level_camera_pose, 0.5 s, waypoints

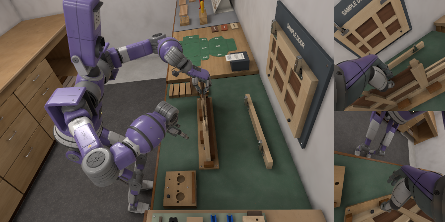R -83 757 663, 50 87 3, -62 34 71, 61, tips 14 9 124, 24 84 125, 6 85 125, -10 40 66. L 46 675 849, 1 100 -2, -100 2 7, 1, tips 16 -37 124, 24 -53 125, 6 -53 125, -10 -44 55. Base. Camera 908, -13 67 73, 98 19 0
R479689416550587503438534571061t500500500i500500500m500500500r500500500 L511669462501600498400502507001t500500500i500500500m500500500r500500500 B500500500

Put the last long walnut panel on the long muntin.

R476691405539592503431527567061 L511669462501600498400502507006t500503500i500497500m500497500
